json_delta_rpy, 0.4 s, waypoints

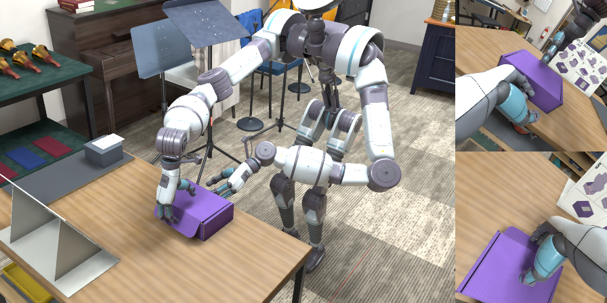R 922 39 892, -52 -2 -85, 85 2 -52, 90, tips 21 3 153, 30 113 155, 6 114 155. L 739 -7 843, 51 -71 -48, -77 -63 12, 40, tips 21 -27 153, 30 -87 155, 6 -89 154. Base. Camera 1724 938 1841, -64 -56 -52, -67 74 2

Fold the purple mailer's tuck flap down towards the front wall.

{"right": {"position": {"x": 5.7, "y": 1.6, "z": 2.9}, "rotation": {"roll": 0.4, "pitch": -3.1, "yaw": 0.0}, "grip": 0.72, "thumb": {"thumb_x": 0.5, "thumb_y": -0.5, "thumb_z": -0.2}, "index": {"index_x": -0.1, "index_y": -0.7, "index_z": -0.1}, "middle": {"middle_x": 0.0, "middle_y": -7.9, "middle_z": -0.3}}, "left": {"position": {"x": 1.8, "y": 0.4, "z": 0.2}, "rotation": {"roll": 0.0, "pitch": 0.0, "yaw": -0.3}, "grip": 0.36, "thumb": {"thumb_x": 0.2, "thumb_y": 0.6, "thumb_z": 0.0}, "index": {"index_x": 0.3, "index_y": -6.2, "index_z": 0.3}, "middle": {"middle_x": 0.0, "middle_y": 0.7, "middle_z": 0.6}}}
